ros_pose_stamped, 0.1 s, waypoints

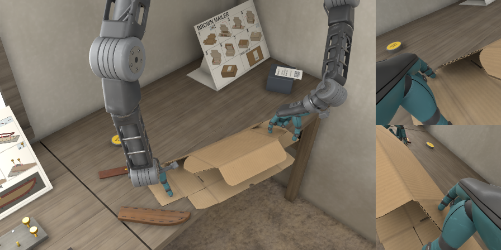R -156 -134 108, -1 11 -99, 78 62 6, 47, tips 15 3 125, 16 87 126, 6 43 75, -10 40 66. L -81 288 12, -4 -37 -93, -99 12 0, 74, tips 16 15 122, 15 -106 123, 6 -43 74, -10 -40 66. Base. Camera -852 626 966, 67 -37 -65, -48 -88 1
right_pose: {position: {x: -0.1560, y: -0.1342, z: 0.1075}, orientation: {x: -0.435, y: -0.899, z: -0.047, w: 0.026}}
right_gripper: {position: 0.0473}
right_thumb: {thumb_x: 0.0153, thumb_y: 0.0028, thumb_z: 0.1246}
right_index: {index_x: 0.0158, index_y: 0.0866, index_z: 0.1256}
right_middle: {middle_x: 0.0062, middle_y: 0.0435, middle_z: 0.0747}
right_ring: {ring_x: -0.0102, ring_y: 0.0404, ring_z: 0.0662}
left_pose: {position: {x: -0.0805, y: 0.2878, z: 0.0122}, orientation: {x: 0.651, y: -0.736, z: 0.125, w: 0.139}}
left_gripper: {position: 0.0744}
left_thumb: {thumb_x: 0.0155, thumb_y: 0.0146, thumb_z: 0.1222}
left_index: {index_x: 0.0154, index_y: -0.1064, index_z: 0.1231}
left_middle: {middle_x: 0.0061, middle_y: -0.0433, middle_z: 0.0744}
left_ring: {ring_x: -0.0101, ring_y: -0.0402, ring_z: 0.0662}
base: {forward: 0.0000, left: 0.0000, turn_left: 0.000}

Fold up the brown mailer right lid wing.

right_pose: {position: {x: -0.1201, y: -0.1309, z: 0.1375}, orientation: {x: -0.432, y: -0.900, z: -0.042, w: 0.023}}
right_gripper: {position: 0.0484}
right_thumb: {thumb_x: 0.0158, thumb_y: 0.0031, thumb_z: 0.1245}
right_index: {index_x: 0.0148, index_y: 0.0872, index_z: 0.1256}
right_middle: {middle_x: 0.0060, middle_y: 0.0433, middle_z: 0.0743}
right_ring: {ring_x: -0.0102, ring_y: 0.0404, ring_z: 0.0663}
left_pose: {position: {x: -0.0827, y: 0.2874, z: 0.0022}, orientation: {x: 0.650, y: -0.738, z: 0.122, w: 0.135}}
left_gripper: {position: 0.0582}
left_thumb: {thumb_x: 0.0065, thumb_y: -0.0020, thumb_z: 0.1252}
left_index: {index_x: 0.0131, index_y: -0.0909, index_z: 0.1263}
left_middle: {middle_x: 0.0061, middle_y: -0.0432, middle_z: 0.0748}
left_ring: {ring_x: -0.0106, ring_y: -0.0401, ring_z: 0.0660}
base: {forward: 0.0001, left: -0.0002, turn_left: 0.000}
